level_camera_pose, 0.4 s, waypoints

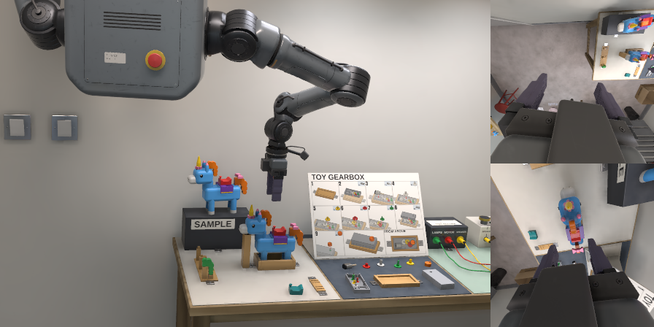R 124 590 1925, 0 100 0, -19 0 98, 60. L -356 247 1919, 0 100 0, 100 0 -3, 94. Base. Camera 838, 1 25 97, 100 -6 0
R531648731500600500481500598060 L411562730500600500600500497094 B500500500

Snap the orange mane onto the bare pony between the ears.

R542643730500600499482501598060
